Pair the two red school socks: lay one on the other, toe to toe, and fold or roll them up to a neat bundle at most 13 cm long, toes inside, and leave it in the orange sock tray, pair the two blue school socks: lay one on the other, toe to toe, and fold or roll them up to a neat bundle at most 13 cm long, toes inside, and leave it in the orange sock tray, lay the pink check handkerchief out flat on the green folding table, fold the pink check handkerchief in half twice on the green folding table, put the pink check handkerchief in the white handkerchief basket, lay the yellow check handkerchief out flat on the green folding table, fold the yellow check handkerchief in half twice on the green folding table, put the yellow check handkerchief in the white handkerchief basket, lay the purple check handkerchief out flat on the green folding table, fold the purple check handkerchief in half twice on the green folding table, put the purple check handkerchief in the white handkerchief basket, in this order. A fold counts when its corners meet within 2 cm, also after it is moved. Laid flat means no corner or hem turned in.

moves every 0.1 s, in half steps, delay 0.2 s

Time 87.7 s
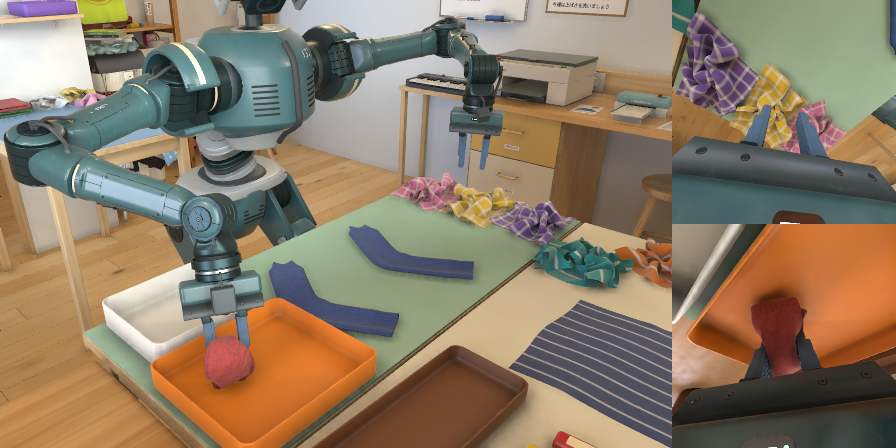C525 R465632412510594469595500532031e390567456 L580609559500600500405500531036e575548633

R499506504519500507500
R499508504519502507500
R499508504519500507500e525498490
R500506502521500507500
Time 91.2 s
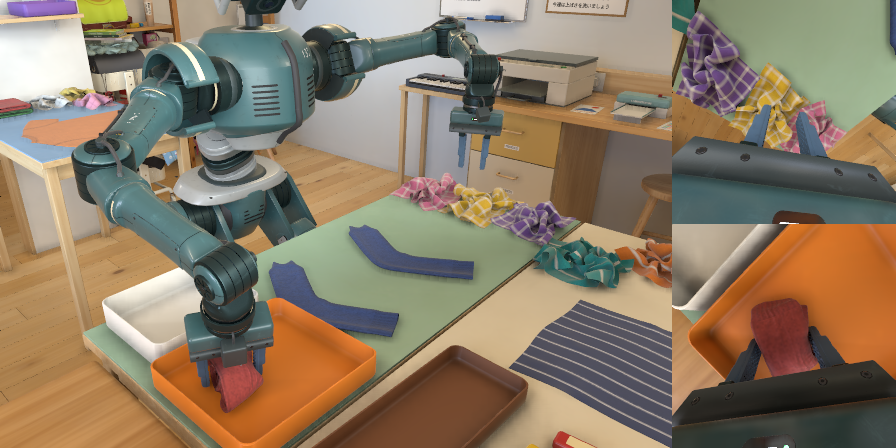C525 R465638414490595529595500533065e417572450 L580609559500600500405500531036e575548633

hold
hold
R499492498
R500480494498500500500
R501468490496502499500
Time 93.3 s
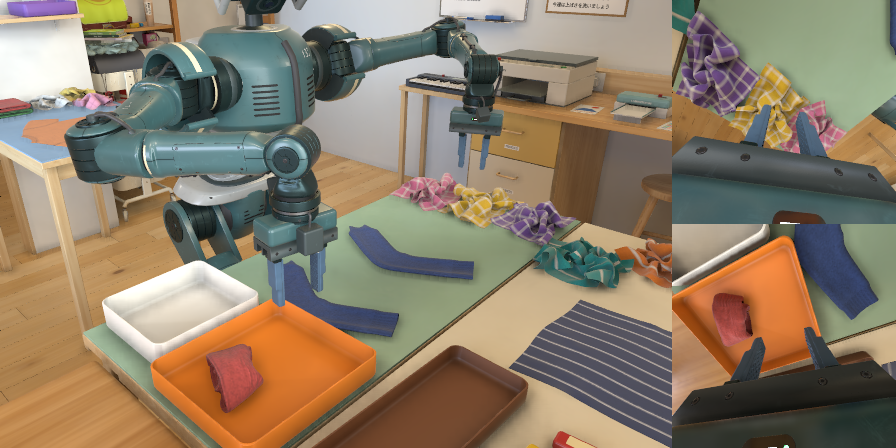C525 R490611428499600499578501562056e418563448 L580609559500600500405500531036e575548633

R556500539500482500500
R554502538500482500496 L500500500
R552502538500482500500
R547500535500484500500
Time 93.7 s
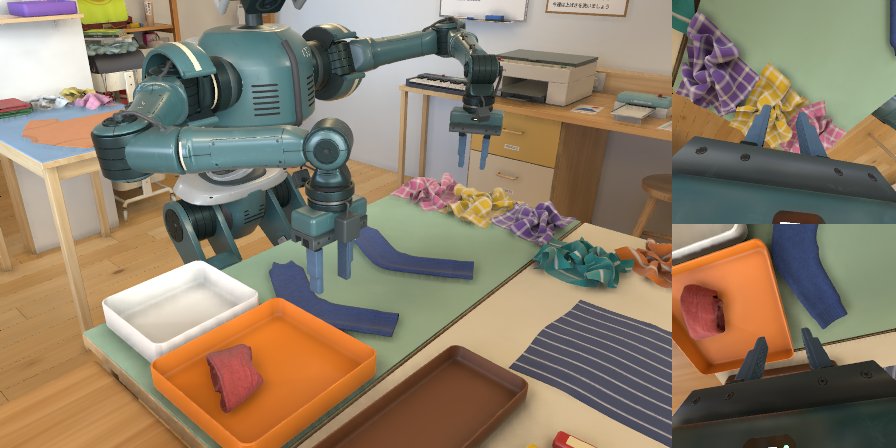C525 R502611437500600499568501573048e428563448 L580609559500600500405500531036e575548633

R540500529500486500500
R533500523500488498496
R527500517500492498500
R517500513500494500500
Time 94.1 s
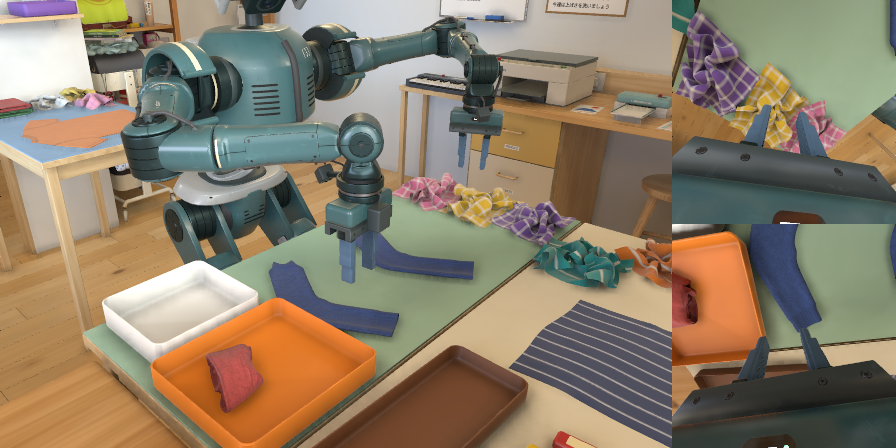C525 R511612443499600499560501580044e438563450 L580609559500600500405500531036e575548633

R509500506
hold
hold
R502504499500498500500 L491500494500498500500
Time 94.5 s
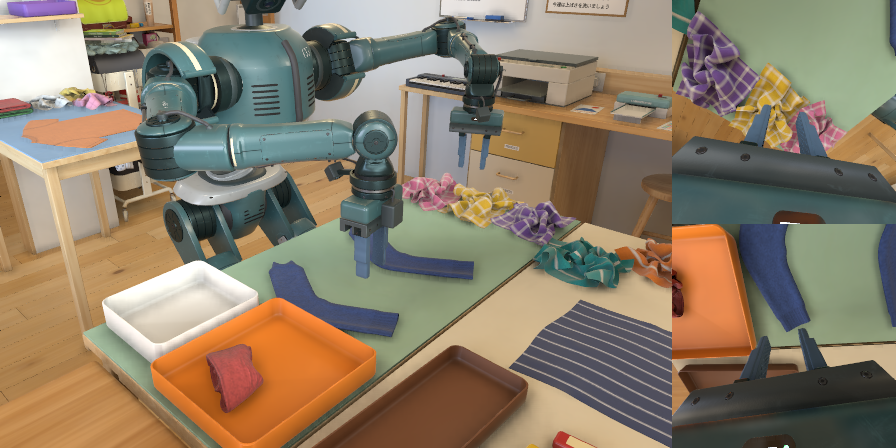C525 R517612447500600499555501584040e442563451 L580609558500600500405500531036e575548633

R506510501500496500500 L481500487500496500500
R510518502500492500500 L469500482500494500500
R514524503500490500497 L464500479500494500500
R516528504500488500500 L457500473500492500500
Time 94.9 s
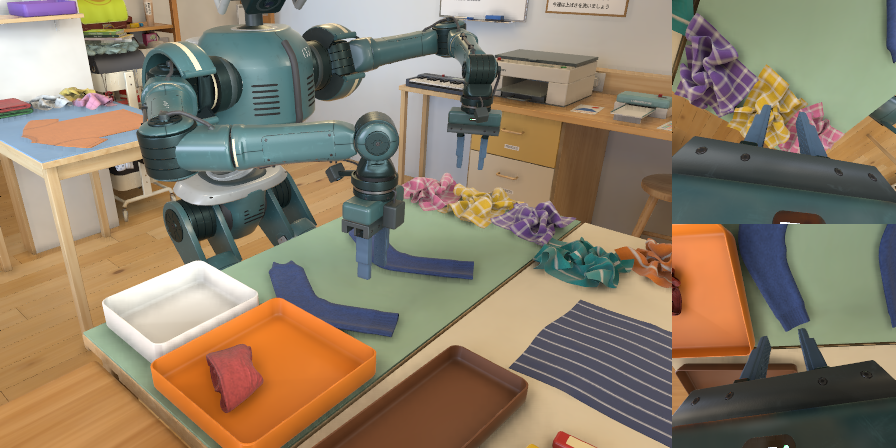C525 R517613447500600499553501585040e442563451 L578609557500600500405500530036e575547631

R514528503500488500500 L452502471500492500500
R514530503500488500500 L446502468500490500500
R512532503500486500500 L439502462500490502500
R510532502500486500500 L436502459500490502500e504484443
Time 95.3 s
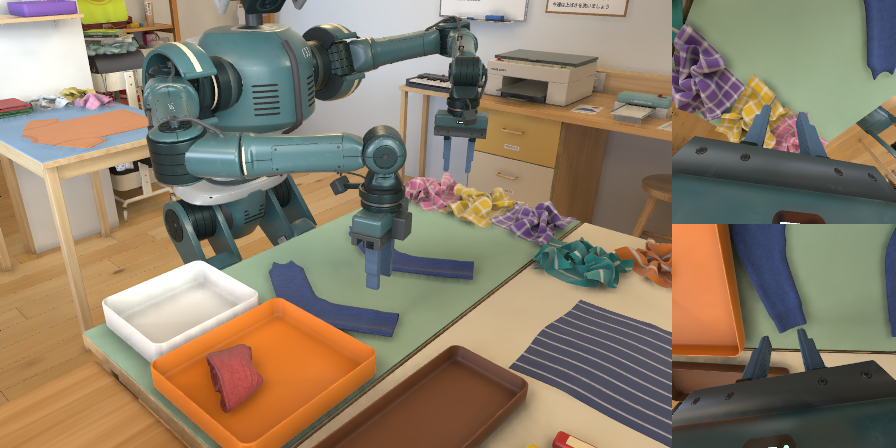C525 R520618448500600499546501589037e445566452 L569609551500600500403500525036e576546626

R508530502500488498500 L432502460500488500500
R505530503500490498500 L432502460500488500500
R504532501500492500500 L432504458500488500500
R502532500500494500500 L432504458500488500500
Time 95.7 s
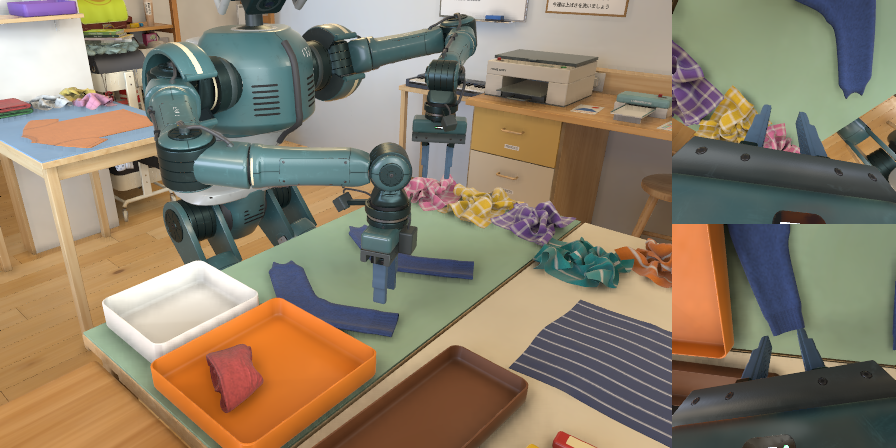C525 R522625448500600500537500593037e447569453 L556610543500600500401500516036e577544613

R500532500500494500500 L432504460500488500500e490488427
R500530500 L434504461500488502500e485490428
R502526500500496500500 L432504460500488502500e481492427
R502522500 L432504460500488500500
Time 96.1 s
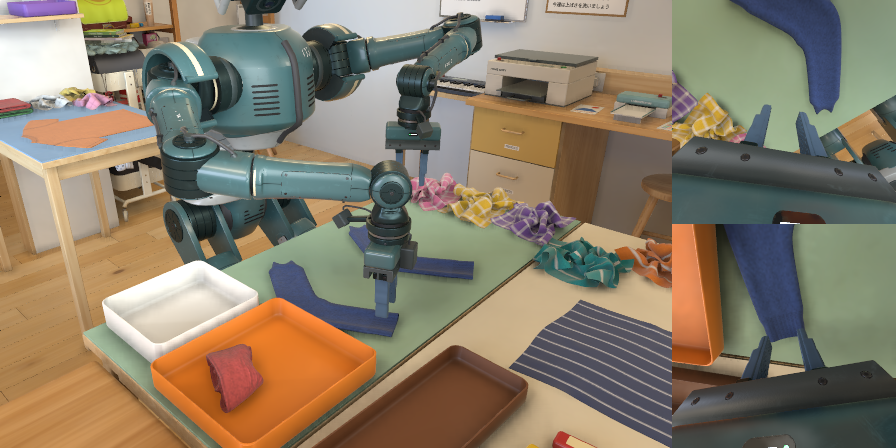C525 R523631449500600500533500595037e448572454 L543610535501600500400501509036e576542598

R500516500500498500500 L432504460500488500500
L430506460500490500500
R500502500 L430506460500490500500
L426508457500490502500
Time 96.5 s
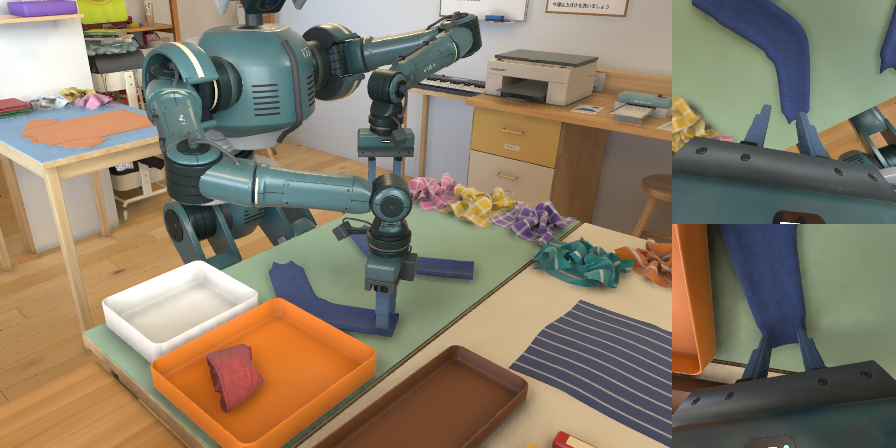C525 R523637449500600500530500595037e449574454 L526611525500600500400500498036e571541581

L424512456498492501500e454502429
L424514456498492500500e448502429
L421516455500492500500e443508430
L423518456500492500500e439514433
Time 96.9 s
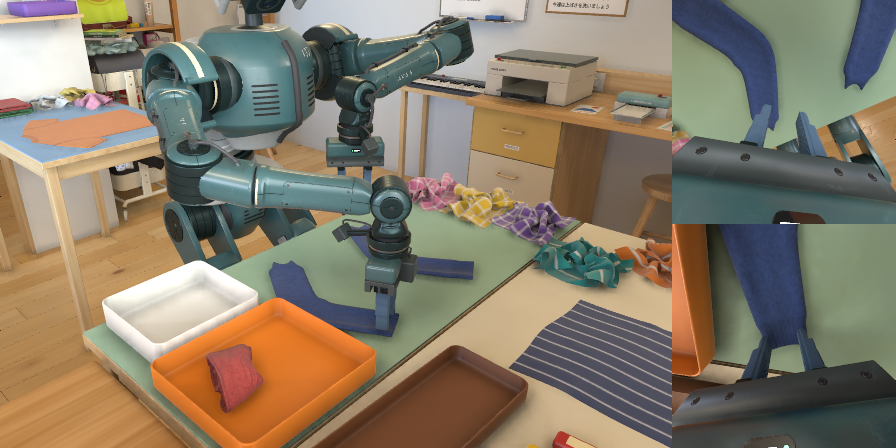C525 R523637449500600500530500595037e449574454 L512613516500600500400500492036e563541565

L428522459500492500500e440516442
L433524462500490500500e444516451
L440526468498490501500
L447528474498492501500
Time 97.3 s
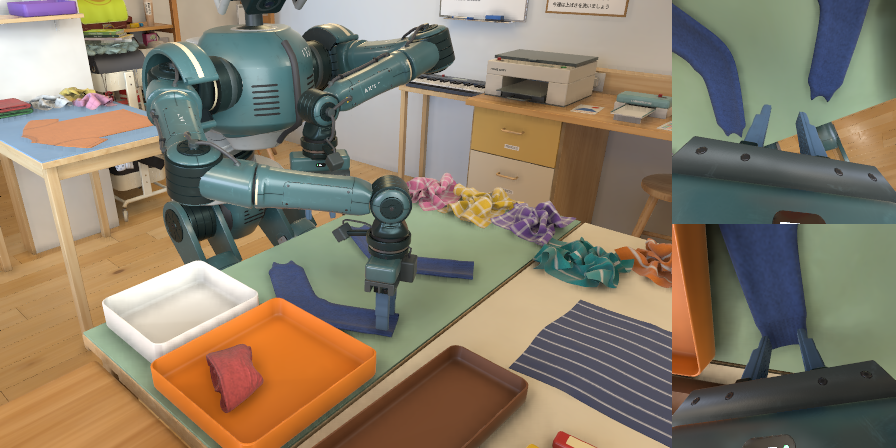C525 R523637449500600500530500595037e449574454 L493617506500600501401500485036e550544551

L458530479500494500500
L469534484500494500500
L476540490
L483544494
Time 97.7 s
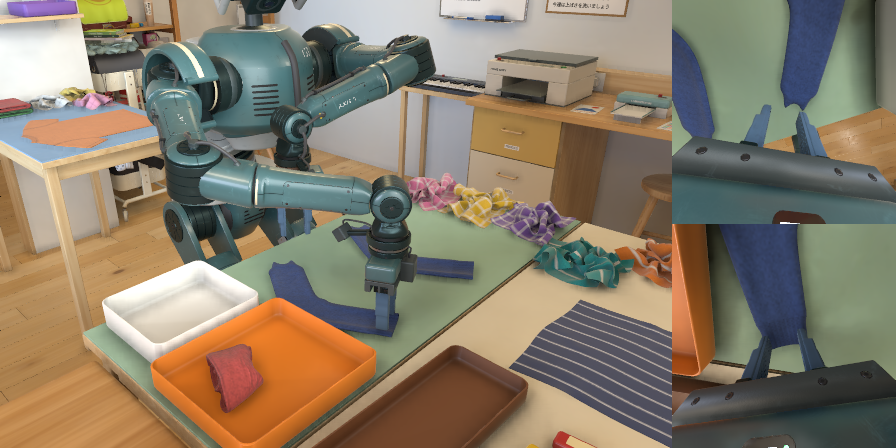C525 R523637449500600500530500595037e449574454 L482623500500600501402500478036e539548543

L487544495
L493540496500498500500
L494530499
L496518499
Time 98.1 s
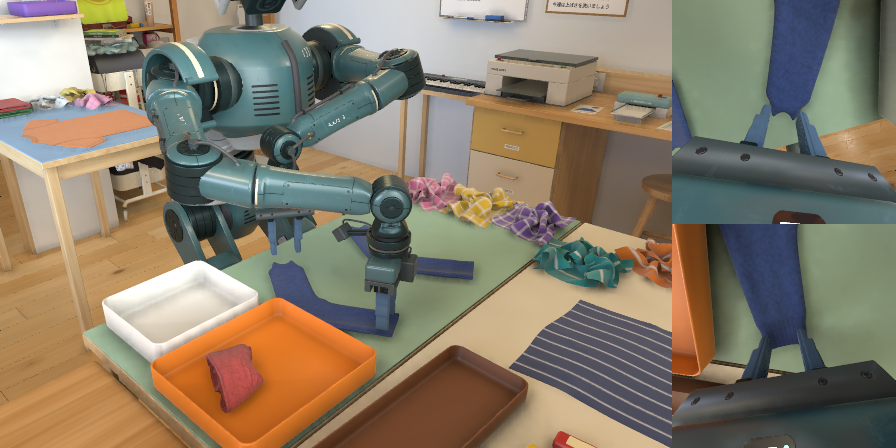C525 R523637449500600500530500595037e449574454 L478633498500600500403500477036e535554540

hold
hold
hold
R500504500500500500497 L500504500
R500508500500500500496 L500508498500500500496
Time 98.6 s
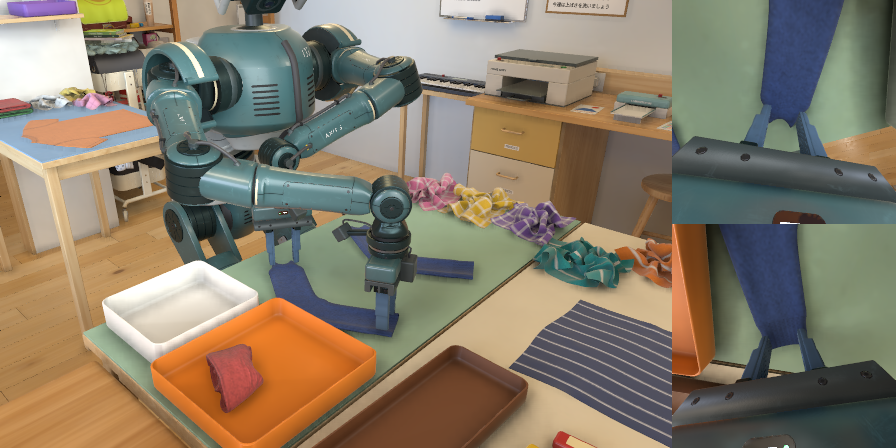C525 R523637449500600500530500595037e449574454 L477637497500600500403500476036e533557539

R500512500 L500512498
R500512500 L500512500
R500512500500500500497 L500512500
R500510500 L500510498
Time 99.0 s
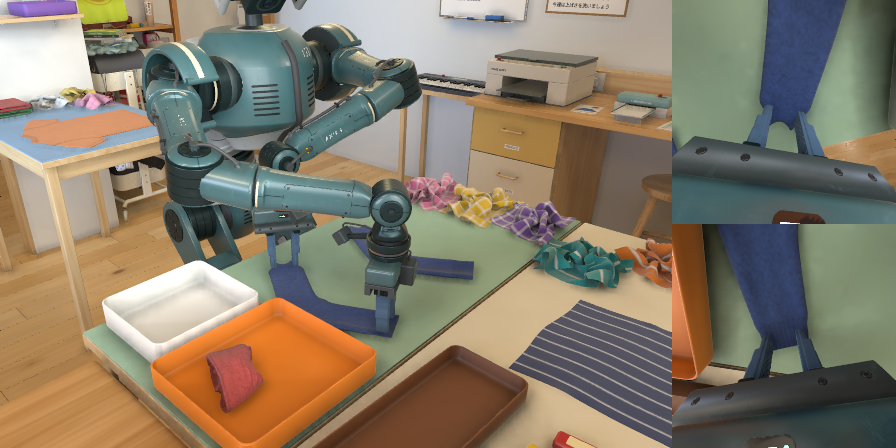C525 R523639449500600500530500595033e449575454 L477639497500600500403500476032e533558539

R500506500 L500504498500500500497
L500502500500500500496
R500506500500500500496 L500500500500500500497
hold
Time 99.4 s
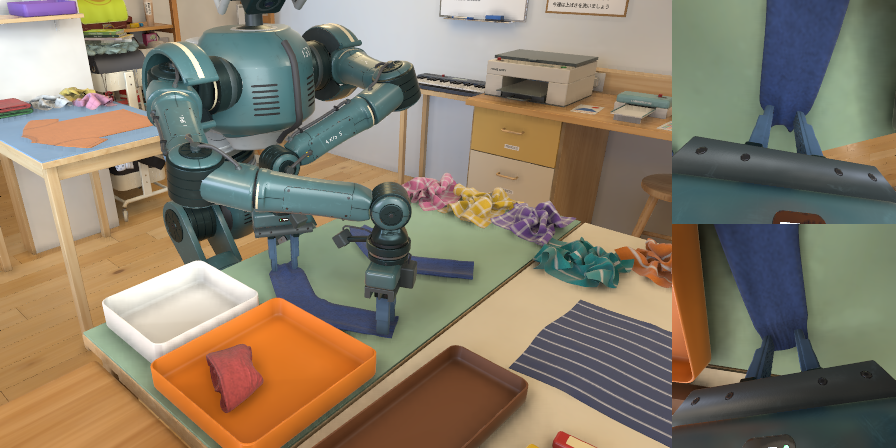C525 R523640449500600500530500595030e449575455 L477640497500600500403500476028e533559539

hold
hold
R500506500500500500495 L500500500500500500495
hold
R498506500
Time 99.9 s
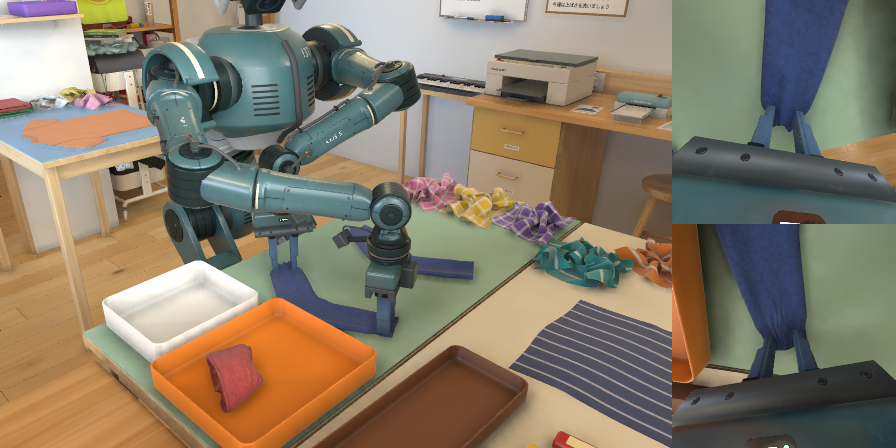C525 R524640449500600500530500595026e449575455 L477640497500600500403500476026e533559539

hold
R498506500500500502495 L500502500500500500495
hold
hold
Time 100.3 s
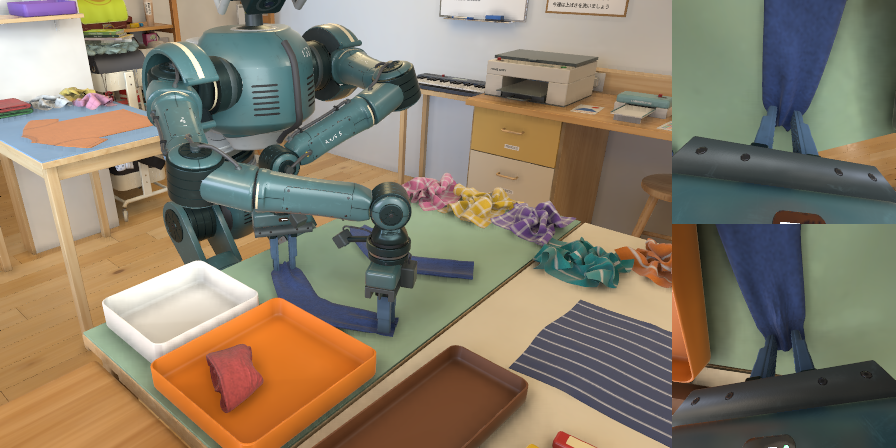C525 R524640449501600500530500595021e449575455 L477640497500600500403500476021e533559539

hold
R498506500500500500495 L500500498500500500495
hold
hold
hold
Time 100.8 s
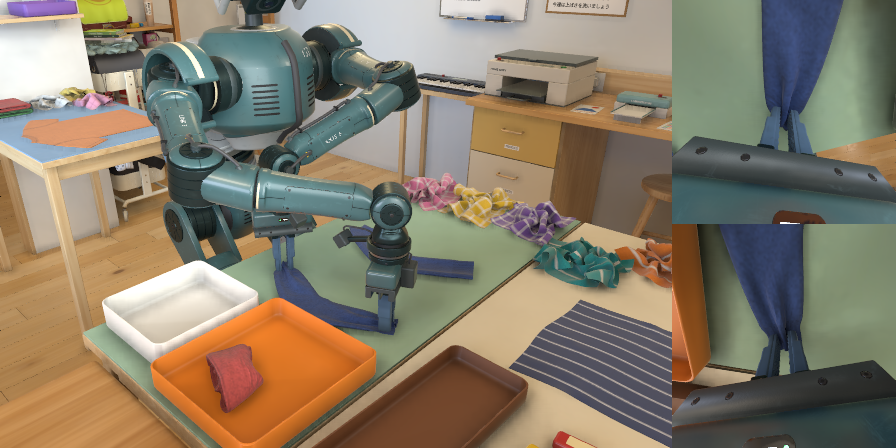C525 R524640449500600499530501595012e449575455 L477641497500600500403500476011e533559539

R498506500502500500497 L500502500500500500497
R498506500502500500505
R498506500500500502500
hold
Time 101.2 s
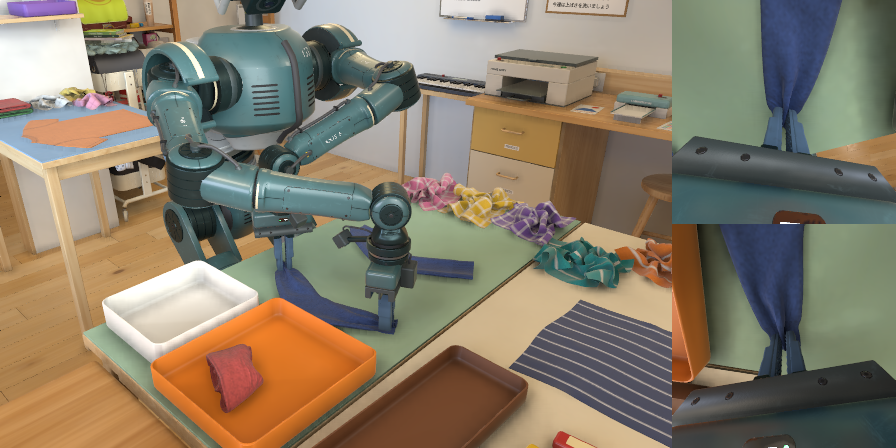C525 R524640449501600500530500595008e449575455 L477641497500600500403500476007e533559539

hold
hold
R498506500500500500505 L500500500500500500497
hold
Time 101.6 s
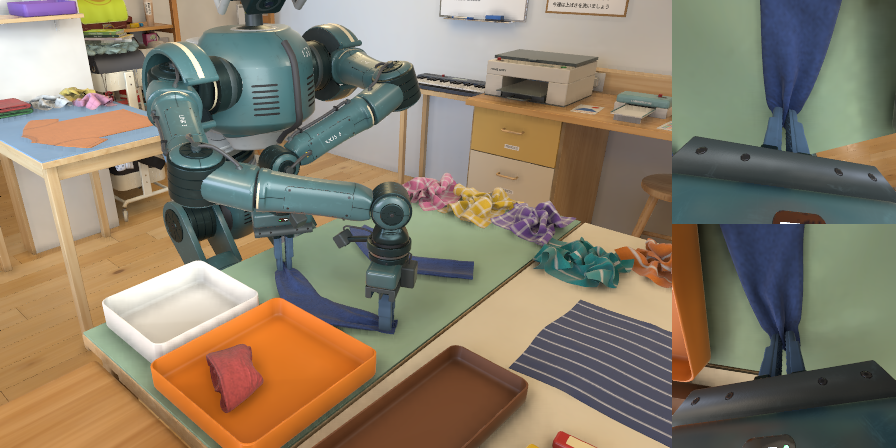C525 R524640449500600499530501596008e449575455 L477641497500600500403500476007e533559539

hold
hold
R498506500502500500490
hold
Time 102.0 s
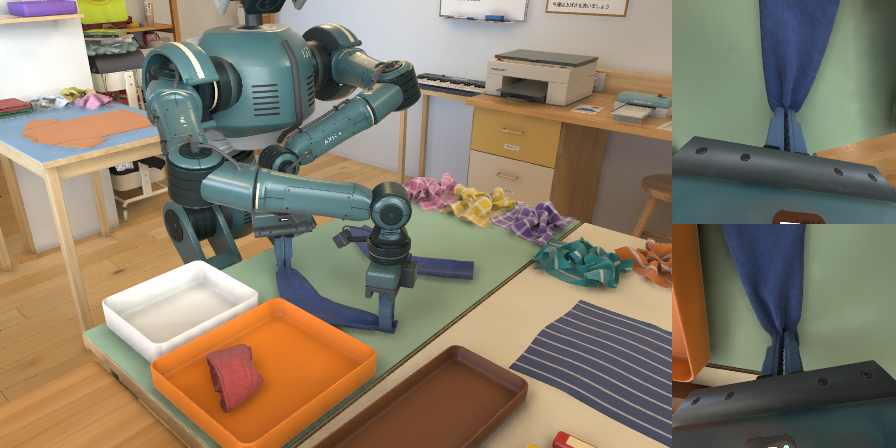C525 R524640449500600499530501596004e449575455 L477641497500600500403500476004e533559539

L500502500500500500490
hold
hold
hold
R498500500 L502494499
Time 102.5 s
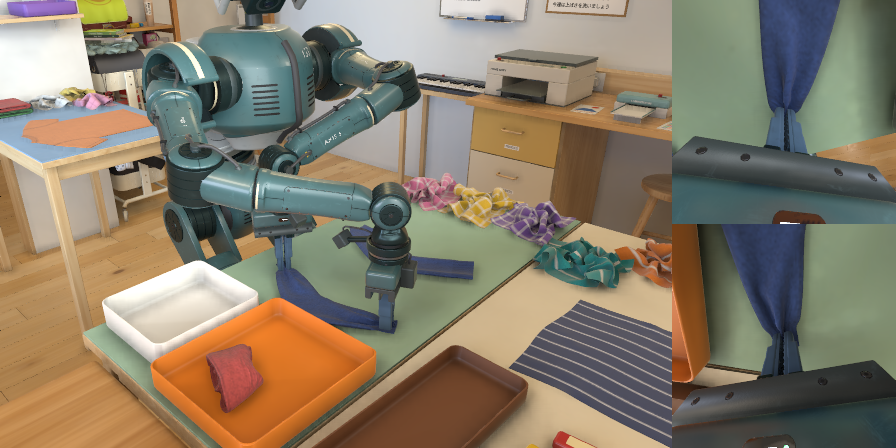C525 R524640449501600500529500596003e449575455 L477641497500600500403500476003e533559539

R498492501 L502486499
R499480504 L504480501
R501472504 L505476503
R505468505 L507470504
R506466508 L507468504
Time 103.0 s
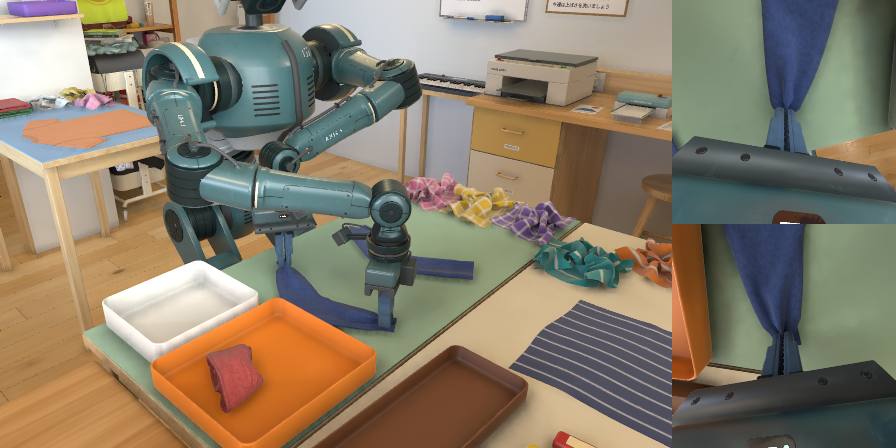C525 R523638449500600500530500596003e449574454 L477638497500600500403500476003e534558539

R507464512 L509466506
R509464513 L512466509
R515464516 L515466512
R520466519 L516466517
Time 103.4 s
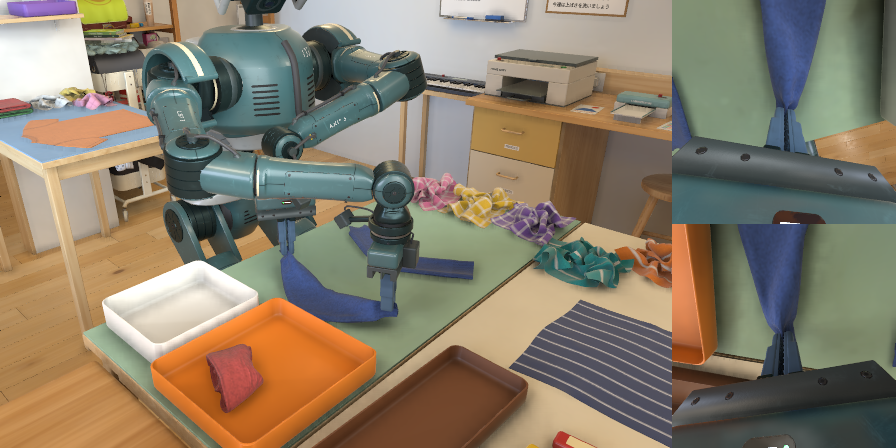C525 R524632450500600500530500596003e449571454 L479632498500600500403500476003e536554541

R523466524 L519468521
R524468527 L523468522
R526472529 L525472525
R528476528 L525476525
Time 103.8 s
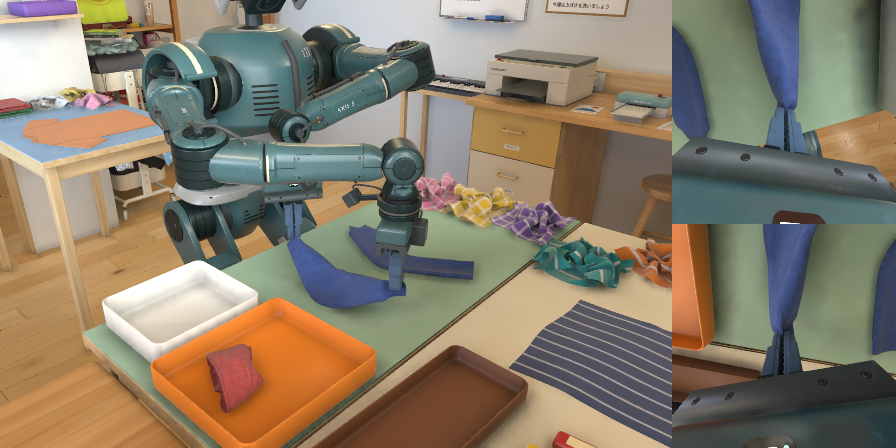C525 R528624454500600500530500596003e453568455 L482625501500600500403500476003e541550544

R528482530 L526480527
R528488530 L526484527
R528492528 L526490527500498500500
R528494528500498500500 L524494527
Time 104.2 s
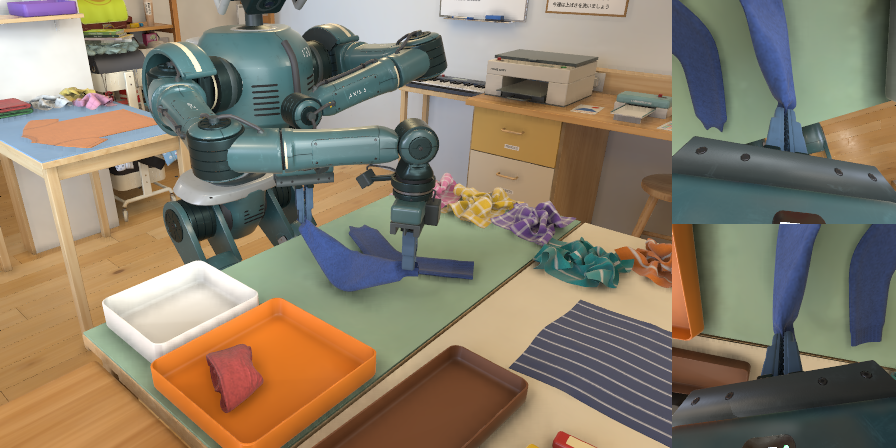C525 R533618460500600500530500596003e459566457 L487619506500600500403500476003e548546549

R530496530 L526496527502496500500e525488525
R530496530498496500500 L526496527
R530498530 L526498527500498500500
R530498530500498500500 L528498530500498500500
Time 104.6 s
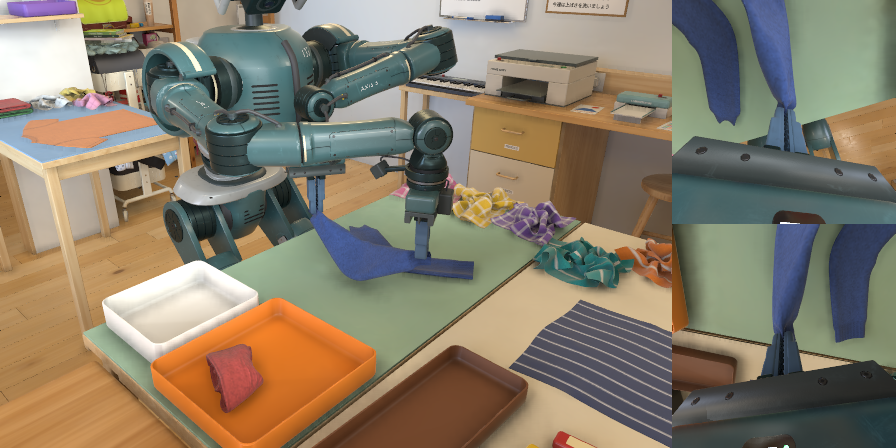C525 R539616467500600500529500596003e465565461 L493616512500600500403500475003e554544554

R530498530500498500500 L528498530500496500500
R528498530500496500500 L526498527
R525500525 L523498524
R522500520 L519498521502498499500
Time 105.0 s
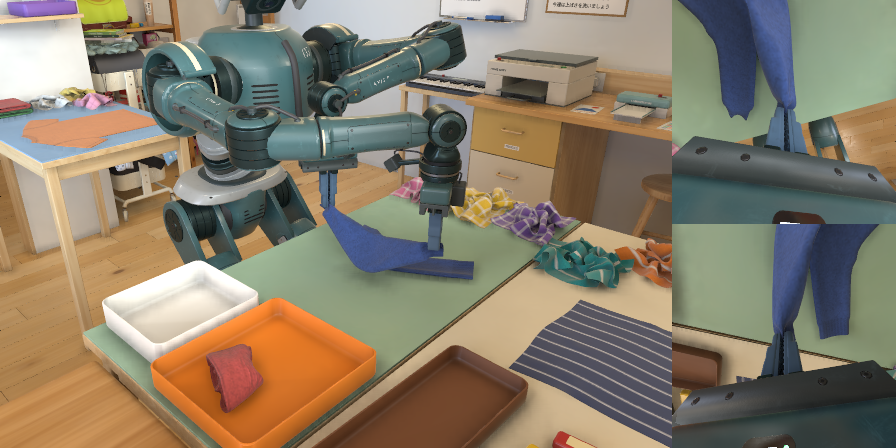C525 R546616474500600499527501596003e472564466 L499616519500600500404500473003e559543561

R516500517 L514500518
R511498513500498500500 L511500513500498500500
R506500508
R503500503
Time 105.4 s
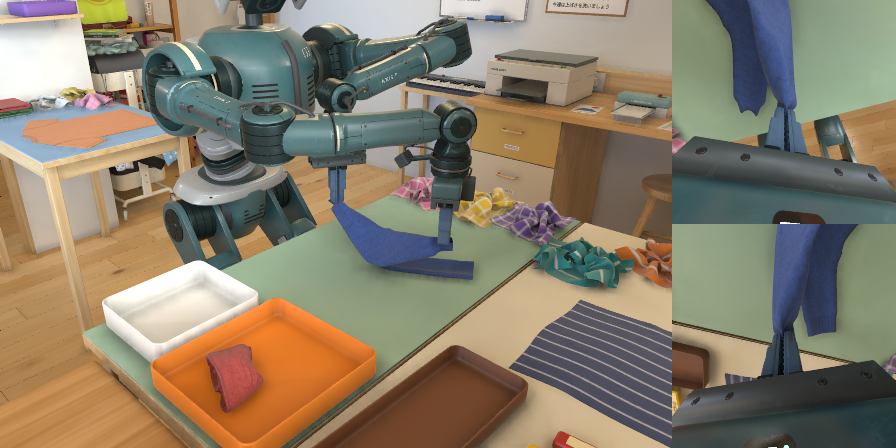C525 R551616479500600499525501597003e476564470 L504615524500600501404500471003e563542565

hold
hold
hold
R502502500 L503504503
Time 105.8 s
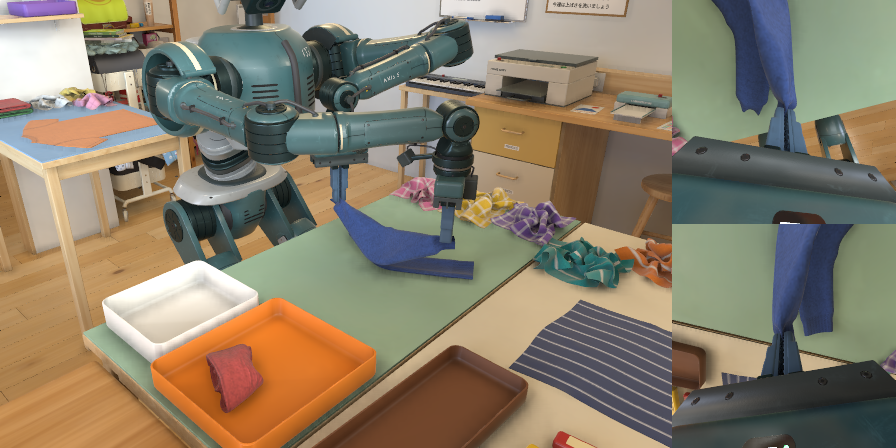C525 R552616480500600500525500597003e477564471 L504615525500600500404500471003e564542567

R505506503 L507506506
R508510508 L508508508
R510512511 L508512510
R509514513 L509514513
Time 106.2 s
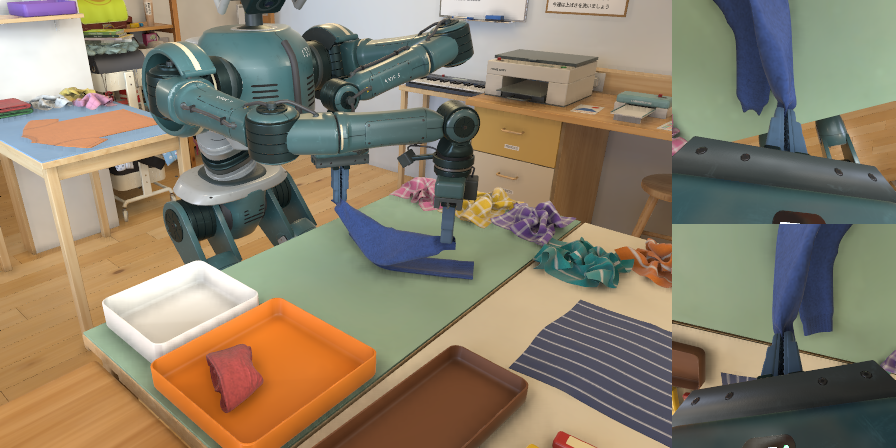C525 R552616480500600500525500597003e478564471 L505616526500600500404500471003e564543567

R511516513 L513516514
R513516514 L515516514
R513518514 L513518516
R513518514 L513518514
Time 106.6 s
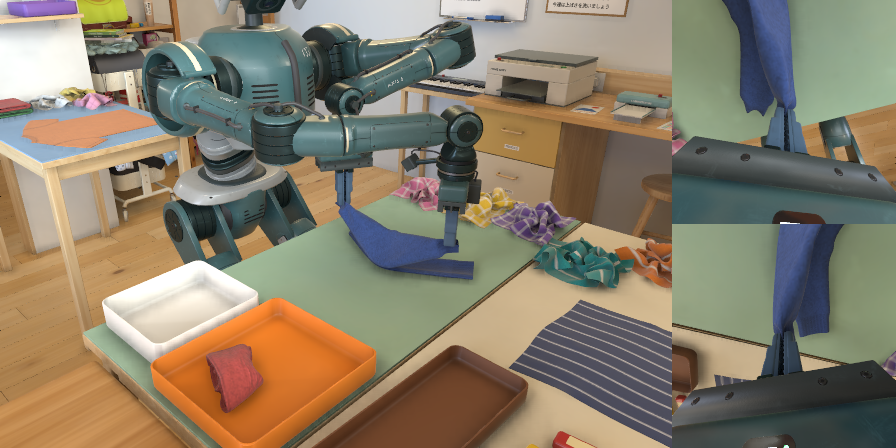C525 R554619483500600500525501597003e480565474 L507619528500600500404500471003e566544570

R513518514 L513518514e507502512
R513518514 L513518516
R513518514 L511518513
R513520514 L511520515
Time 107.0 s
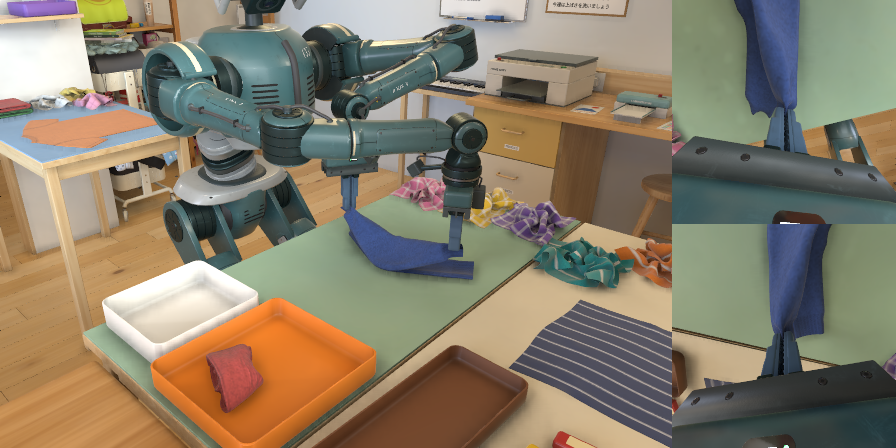C525 R557622486500600500525500597003e483567477 L510623531500600500404500471003e568546573

R514520512 L511520513
R514520512 L513520516
R513518514 L511520513
R513520514 L511522513
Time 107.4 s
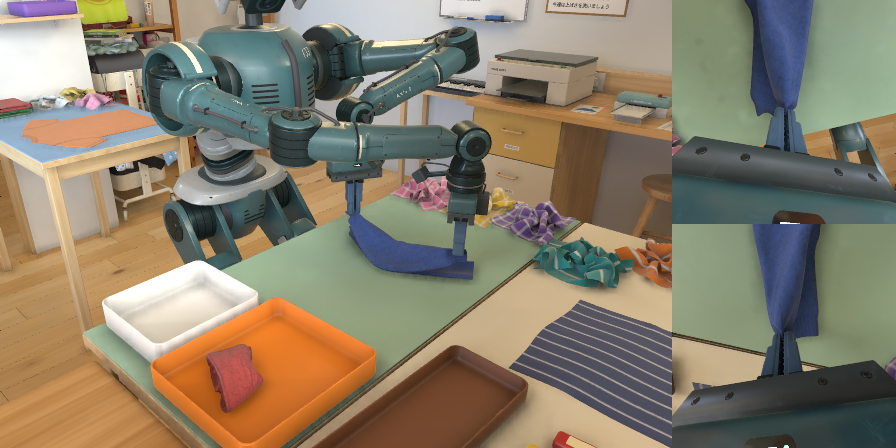C525 R560627489500600500525500597003e486569481 L512627534500600500404500471003e570548575

R514520512 L509522513
R512520509 L507522512
R510520509499500498500 L508522510
R507518506 L506518508
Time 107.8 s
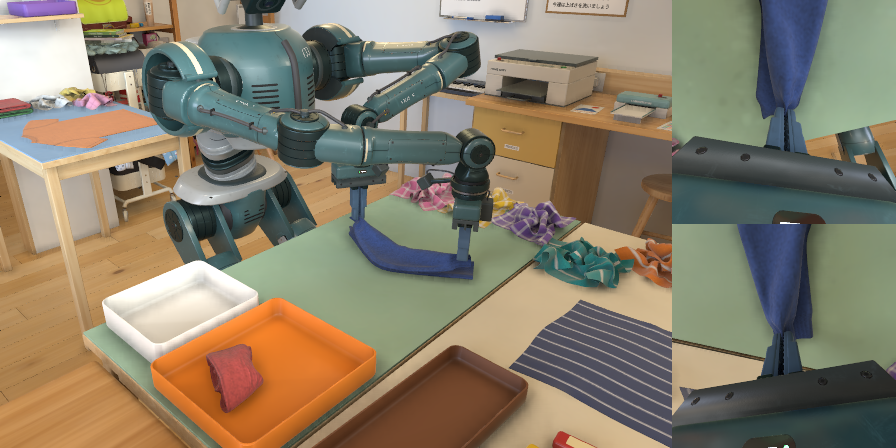C525 R563631491499600500525500597003e489571486 L515631537500600500404500471003e572550578

R505516505 L505516505
R505514503 L503514505
R503512503 L501512502
hold
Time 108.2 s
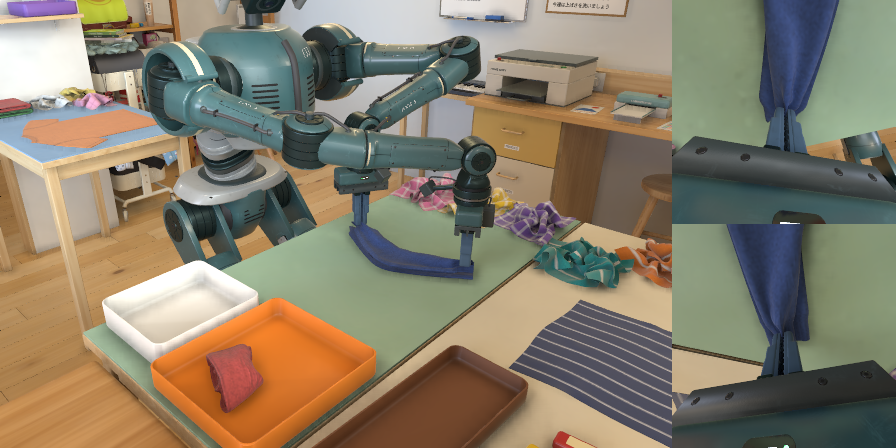C525 R565636493500600499525501597003e490573489 L516636539500600500404500471003e573553579

hold
hold
R502500500500500500539 L500500500500500500539
hold
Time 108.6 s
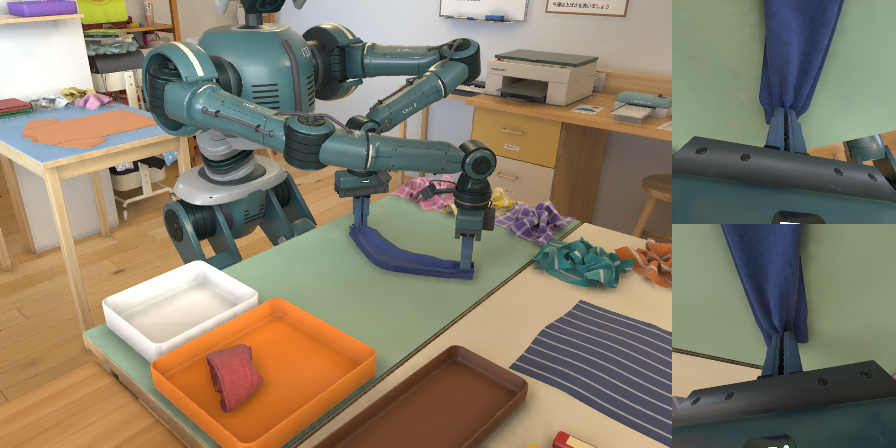C525 R565637494500600499525501597003e491573490 L517638540500600500404500471003e573554580

R500500500
hold
hold
hold
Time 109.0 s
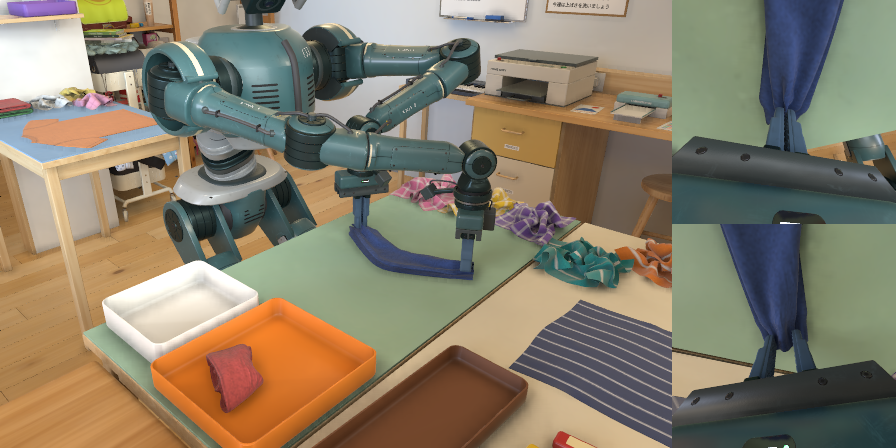C525 R566637494501600499525501597024e491573491 L517638540500600500404500471003e573554580

hold
hold
hold
hold
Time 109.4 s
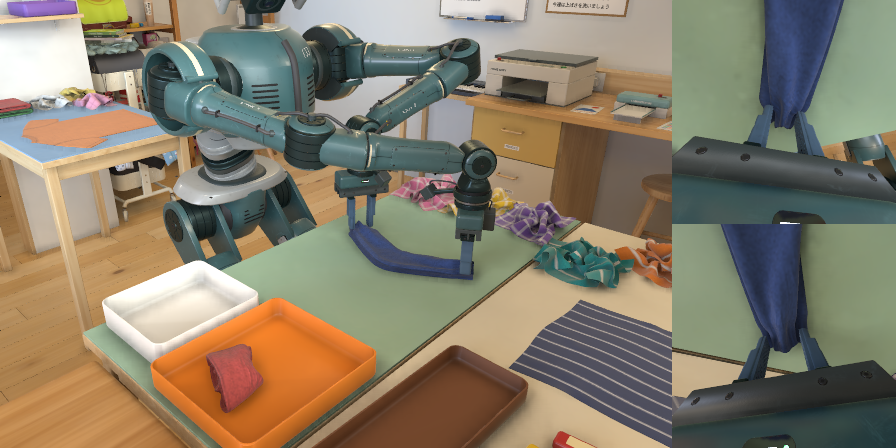C525 R566637494500600499525501597042e491573490 L517638540500600500404500471036e573554580

R500494500 L500494500500502500500
R498484500500504500500 L501484502500508500500
R496472499500506500503 L501472502500514500503
R494466499500506500500 L500464500500516500500
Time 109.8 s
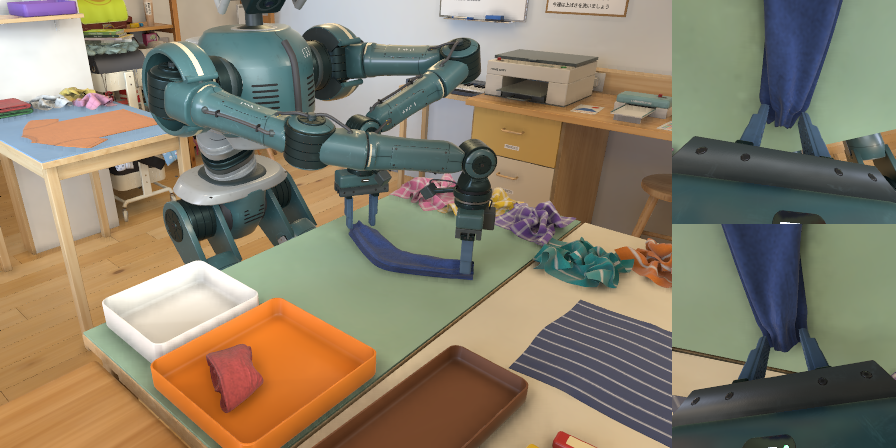C525 R566636494500600499525501597042e491573490 L517637540500600500404500472042e573554580

R493464496501510502506 L500464500500520500505e499470506
R489462495502512500500 L500470502500524500500e499474506
R485464494500514500500 L500480502500528500500e499482504
R479470486500520500500 L500490500500530500500
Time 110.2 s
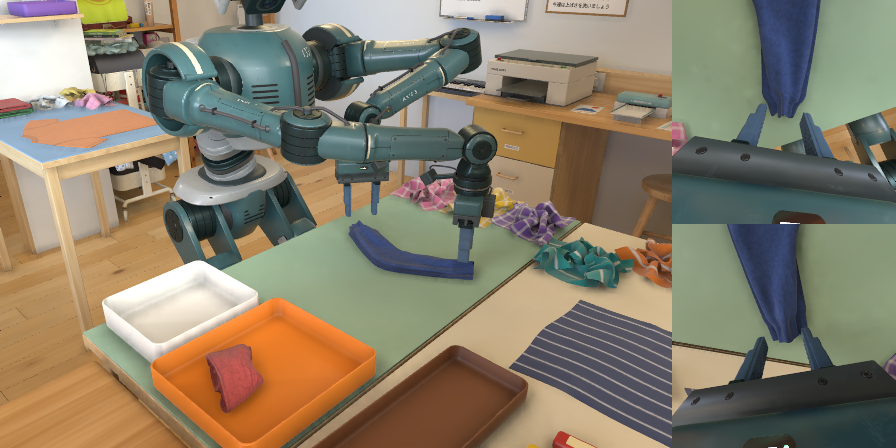C525 R564629493500600500531500595048e490570487 L517630540500600500401500486048e573549581

R471472482500524500503 L500498500500532502500
R464476479500526500500 L500500502500532502500
R461478476500526500500 L500500502500532500503
R457478473501524502500 L500500500500534500500
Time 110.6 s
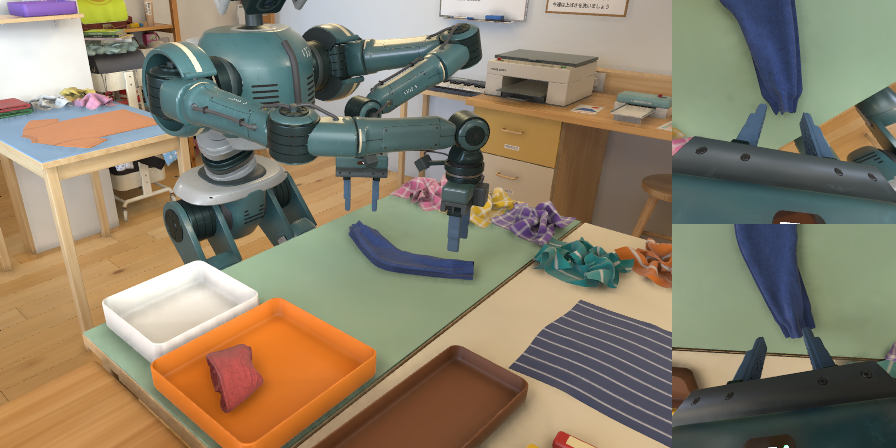C525 R559622490500600499546501589051e485567480 L517628540500600500400500509048e573546582

R454480470501524502503 L500500500500534500500
R453484467500524500500 L500500502500532500500
R451488465500526500500 L500500502500534500500
R453488465502526500500 L500500500500534500500e495492495
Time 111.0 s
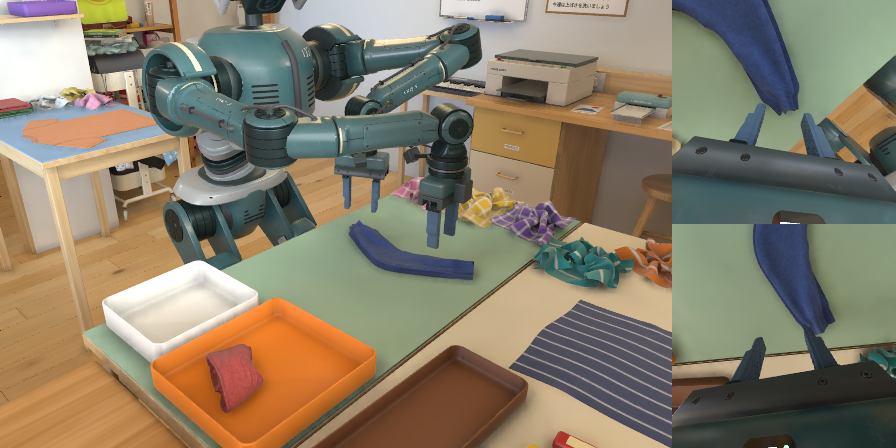C525 R549618484500600499561501579054e477565470 L517628540500600500406500533051e573546582

R454490468501524502503 L500500500500532500503
R455492466500524502500 L500500502500532500500
R457494466500524500500 L500500502500532500504
R457494466500524500500 L500500500498532500500
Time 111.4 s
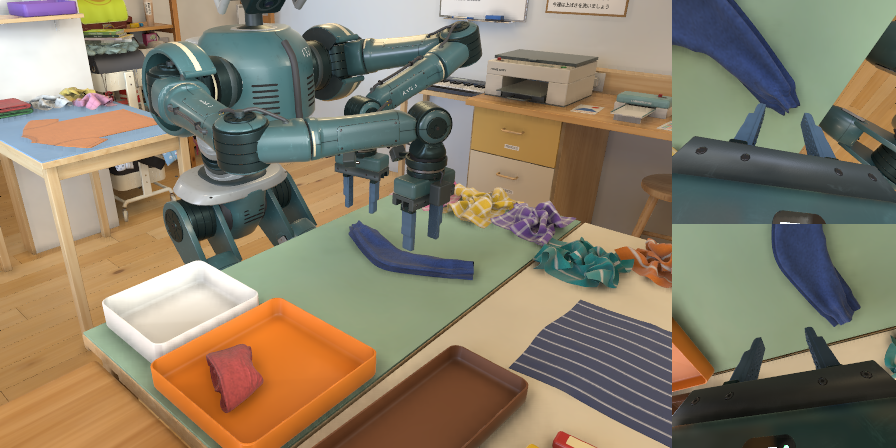C525 R539615476500600500575501566057e467565462 L516628541500600500417500556054e572545582

R455496464500526500500 L498500500498534500500
R457496464500526502500 L500500500500534500500
R455496464501524502503 L500502500500534500500
R456496462502524500500 L500504500500532500500
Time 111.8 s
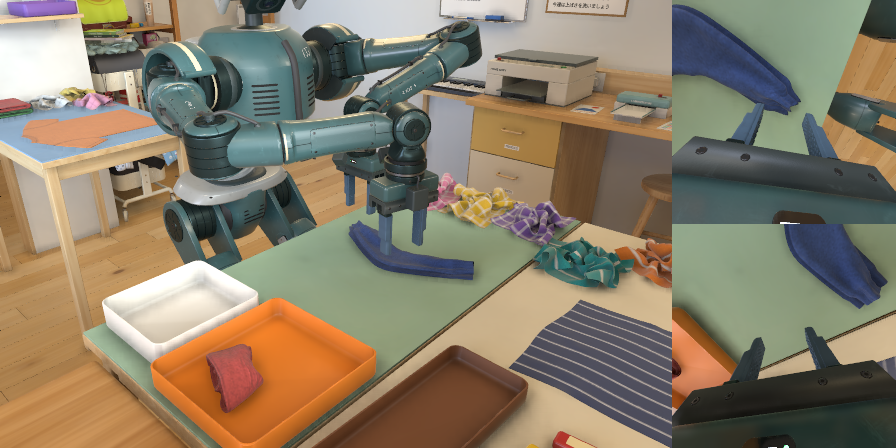C525 R530614468500600499586500550057e457565456 L516628541500600500434500575055e573545582

R456496462500524500500 L498508500500530500503
R461496465500522500500 L500512500500528500500
R467498469500518500500 L500514500500526502500
R470500472500516500500 L500514500500522502500e497500495
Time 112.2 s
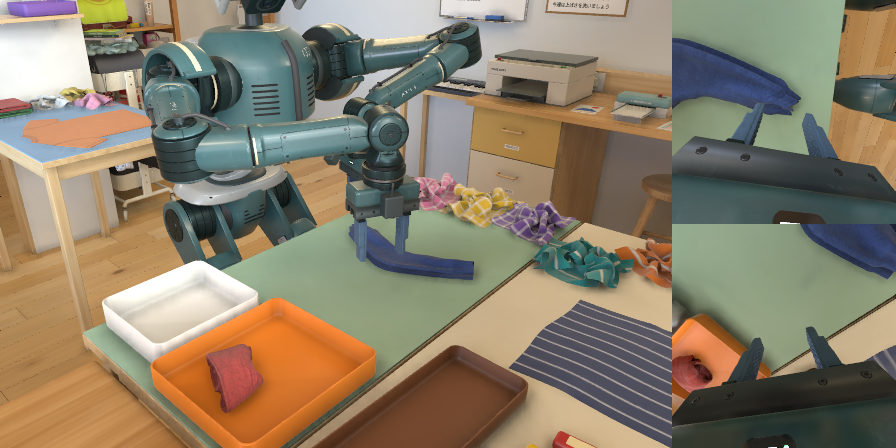C525 R520613460500600500594500534060e447565452 L516629541500600500453500588055e572546581

R475500477500514502500 L500510500500518500500e496498493
R480500482500512502500 L500508500500514500500
R486500488 L500506500500510500500
R493500494500502500500
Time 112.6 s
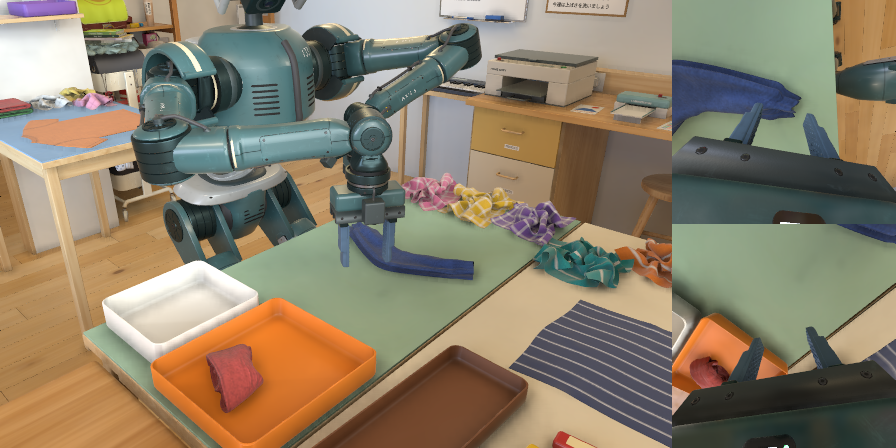C525 R514613455499600500597501523060e440564450 L516631541500600500468500595058e572546580

L500500500
hold
hold
L500504500
L502510500498498500500
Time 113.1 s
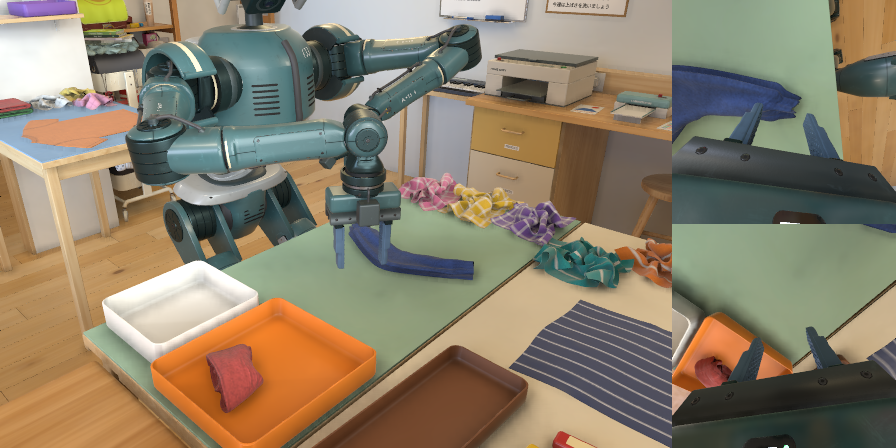C525 R513613454499600500598501520060e438564450 L516632541500600500471500596058e572547580

L502516499496498499500
L500516498494498499503
L500518498494498499500
L500518500
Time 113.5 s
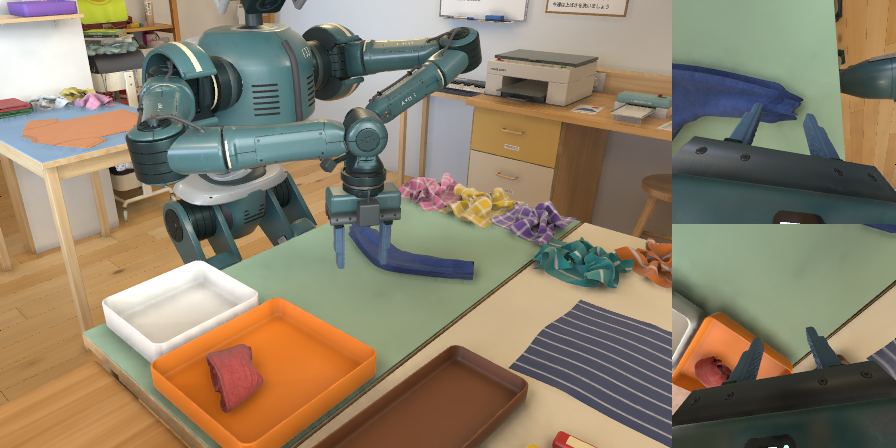C525 R513613454499600500598501521060e438564450 L517634541500600499470501595058e572548580

L500520500498500500500
L500518500
L500514500498500500500
L500512500498500500494
